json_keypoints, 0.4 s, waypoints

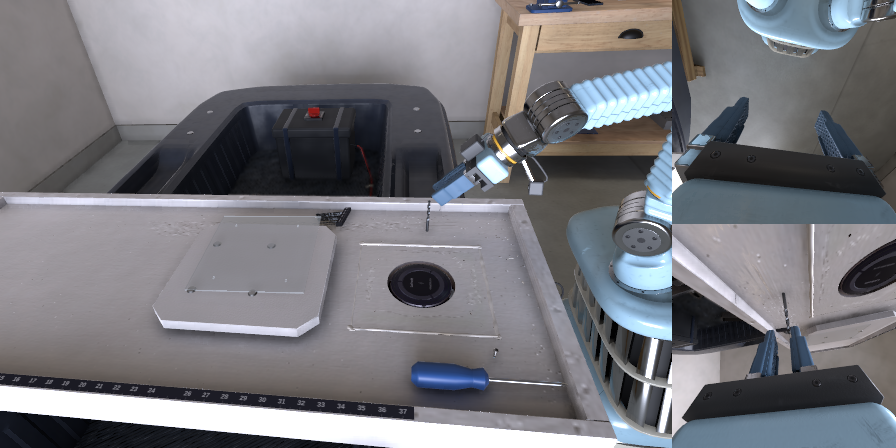R 235 -678 866, -8 -70 -71, 99 -11 0, 21. L 311 -32 961, 0 0 -100, 0 100 0, 94. Camera 925 -758 1298, -80 -14 -59, -13 99 -7
{"right": {"points": [243.9, -593.6, 950.9, 214.2, -675.6, 866.0, 254.9, -680.1, 866.0]}, "left": {"points": [311.4, -31.9, 1081.4, 311.2, 25.3, 961.5, 311.1, -88.7, 961.3]}}

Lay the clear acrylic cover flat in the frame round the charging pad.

{"right": {"points": [248.4, -615.0, 944.4, 218.7, -697.1, 859.6, 259.4, -701.6, 859.6]}, "left": {"points": [311.3, -31.6, 1081.3, 311.3, 25.4, 961.4, 311.2, -88.6, 961.3]}}
